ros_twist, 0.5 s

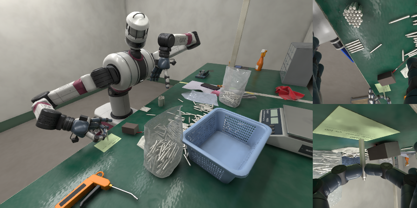R 419 -425 51, 59 63 -50, -73 68 -1, 2, tips 0 -13 129, 23 78 145, 0 7 131, -23 77 145. L 460 -23 182, -7 -16 -98, 91 -42 0, 126, tips 0 76 145, 23 -74 147, 0 -74 147, -23 -74 147. Camera 913 -722 492, -50 72 -49, 83 56 -3

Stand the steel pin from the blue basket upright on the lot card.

right_twist: {linear: {x: 0.001, y: 0.001, z: -0.019}, angular: {x: 0.02, y: -0.02, z: 0.00}}
right_gripper: {position: 0.000}
right_thumb: {thumb_x: 0.000, thumb_y: 0.000, thumb_z: 0.000}
right_index: {index_x: 0.000, index_y: 0.000, index_z: 0.000}
right_middle: {middle_x: 0.000, middle_y: 0.000, middle_z: 0.000}
right_ring: {ring_x: 0.000, ring_y: 0.000, ring_z: 0.000}
left_twist: {linear: {x: 0.000, y: 0.000, z: 0.000}, angular: {x: 0.00, y: 0.00, z: 0.00}}
left_gripper: {position: 0.126}
left_thumb: {thumb_x: 0.000, thumb_y: 0.000, thumb_z: 0.000}
left_index: {index_x: 0.000, index_y: 0.000, index_z: 0.000}
left_middle: {middle_x: 0.000, middle_y: 0.000, middle_z: 0.000}
left_ring: {ring_x: 0.000, ring_y: 0.000, ring_z: 0.000}
